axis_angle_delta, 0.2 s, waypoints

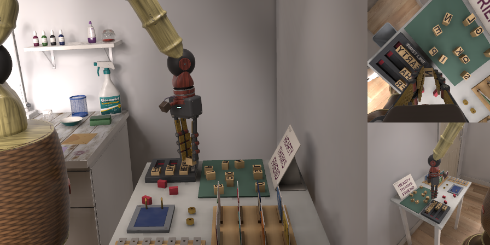R 567 -35 87, 4 -2 -100, 48 -88 3, 26. Base. Camera 178 -1300 550, 27 92 -27, 95 -30 -6

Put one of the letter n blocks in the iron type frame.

position: -3.3 7.8 -0.5; rotation: -0.06 -0.04 1.00 31.5; gripper: 2.4
base: 0.1 0.1 0.0
